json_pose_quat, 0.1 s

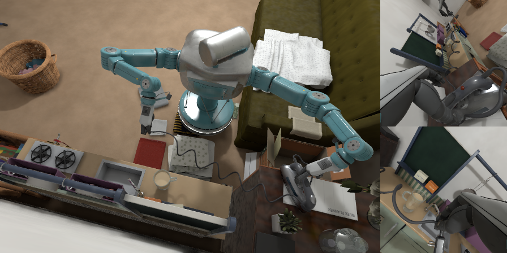R 607 -234 849, 20 -1 -98, 98 1 20, 2, tips 17 36 126, 22 52 126, 4 53 124. L 678 484 902, 25 11 -96, -42 91 0, 80, tips 15 1 125, 21 -94 125, 4 -94 125. Camera 1023 14 1798, -46 -6 -89, -23 97 5
{"right": {"position": [0.607, -0.234, 0.849], "rotation": [0.074, 0.700, 0.707, 0.070], "gripper": 0.002, "thumb": [0.017, 0.036, 0.126], "index": [0.022, 0.052, 0.126], "middle": [0.004, 0.053, 0.124]}, "left": {"position": [0.678, 0.484, 0.902], "rotation": [0.133, -0.211, 0.968, 0.029], "gripper": 0.080, "thumb": [0.015, 0.001, 0.125], "index": [0.021, -0.094, 0.125], "middle": [0.004, -0.094, 0.125]}}

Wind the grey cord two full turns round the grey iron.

{"right": {"rotation": [0.074, 0.700, 0.707, 0.069], "gripper": 0.000, "thumb": [0.019, 0.070, 0.111], "index": [0.019, 0.030, 0.117], "middle": [0.005, 0.048, 0.121]}, "left": {"position": [0.678, 0.484, 0.881], "rotation": [0.134, -0.169, 0.976, 0.023], "thumb": [0.016, 0.002, 0.125]}}
